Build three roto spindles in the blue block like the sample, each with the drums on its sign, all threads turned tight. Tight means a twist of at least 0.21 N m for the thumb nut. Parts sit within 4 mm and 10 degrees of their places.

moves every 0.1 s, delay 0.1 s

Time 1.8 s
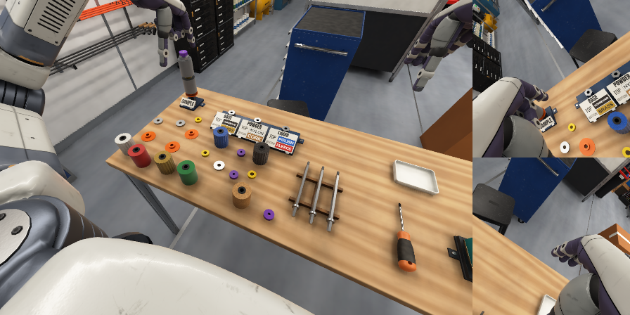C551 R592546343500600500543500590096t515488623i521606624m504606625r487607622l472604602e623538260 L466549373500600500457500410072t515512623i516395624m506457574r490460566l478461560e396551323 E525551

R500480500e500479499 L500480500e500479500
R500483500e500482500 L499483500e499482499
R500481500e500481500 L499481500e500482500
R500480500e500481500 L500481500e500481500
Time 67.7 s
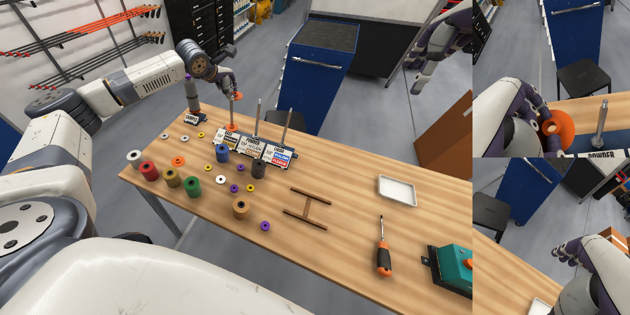C551 R592548343500600500543500590096t515488623i521606624m504606625r487607622l472604602e623538260 L503598403542591493483500402010t518471606i518438608m507455564r490457558l479458552e412566333 E525551

L525500502
L512501500
L503500500
hold
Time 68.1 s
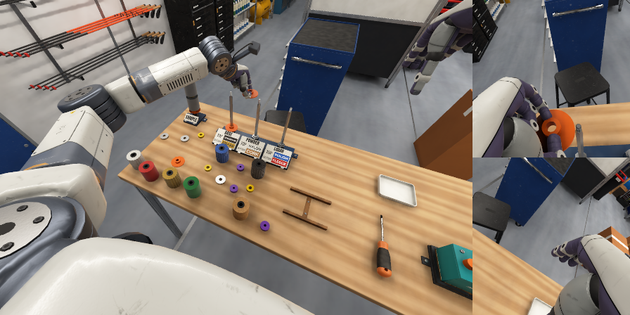C551 R592548343500600500543500590096t515488623i521606624m504606625r487607622l472604602e623538260 L515598404542591495487500401010t518471606i518438608m507455564r490457558l479458552e422567337 E525551

L500500500
hold
hold
hold
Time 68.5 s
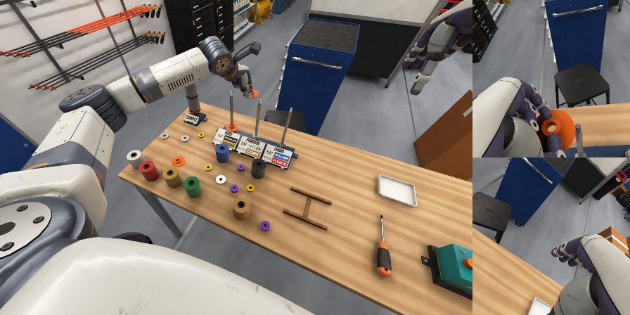C551 R592548343500600500543500590096t515488623i521606624m504606625r487607622l472604602e623538260 L515598404542591495487500401010t518471606i518438608m507455564r490457558l479458552e422567337 E525551

L506502499
L512504499e510500504
L518506498e513499505
L520507499
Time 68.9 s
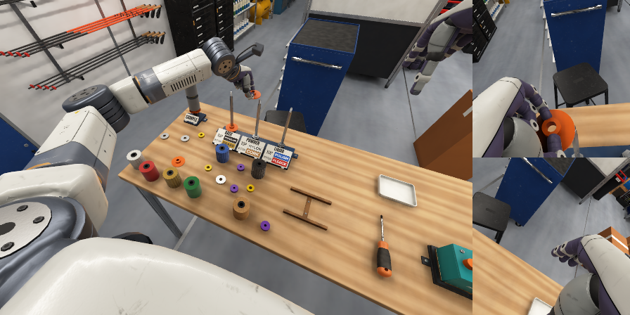C551 R592548343500600500543500590096t515488623i521606624m504606625r487607622l472604602e623538260 L518599404542591495487500401010t518471606i518438608m507455564r490457558l479458552e424568338 E525551

L516509499
L508510499
L502514499
L499521500
